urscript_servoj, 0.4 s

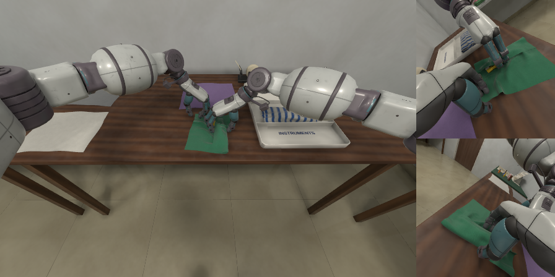R joints 108 42 -87 93 110 -54 -51, 731 -54 823, 0 8 -100, 0 100 8, 52, tips 21 21 153, 30 94 155, 6 94 154. L joints 115 30 -94 73 111 -62 -54, 832 61 823, 0 13 -99, -1 99 13, 25, tips 21 -35 153, 30 -81 154, 6 -81 154. Torso joints 375. Base. Head 0 49. Camera 232 0 1322, 66 0 -75, 0 -100 0
servoj([1.8774, 0.7345, -1.5198, 1.6224, 1.9274, -0.9453, -0.8862]) # right
rq_move(143) # right
set_thumb([0.021, 0.021, 0.153]) # right
set_index([0.030, 0.094, 0.155]) # right
set_middle([0.006, 0.094, 0.154]) # right
servoj([2.0105, 0.5261, -1.6454, 1.2757, 1.9297, -1.0836, -0.9368]) # left
rq_move(200) # left
set_thumb([0.021, -0.035, 0.153]) # left
set_index([0.030, -0.081, 0.154]) # left
set_middle([0.006, -0.081, 0.154]) # left
set_torso([0.375])
set_base([0.000, 0.000, 0.0000])
set_head([0.0026, 0.8489])

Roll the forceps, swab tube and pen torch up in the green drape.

servoj([1.8720, 0.7343, -1.5183, 1.6193, 1.9311, -0.9419, -0.8919]) # right
rq_move(144) # right
set_thumb([0.022, 0.022, 0.153]) # right
set_index([0.030, 0.093, 0.155]) # right
servoj([2.0146, 0.5714, -1.6593, 1.3293, 1.8874, -1.0306, -0.8170]) # left
set_thumb([0.022, -0.035, 0.153]) # left
set_middle([0.006, -0.080, 0.154]) # left
set_base([0.000, 0.000, -0.0002])
set_head([0.0037, 0.8479])
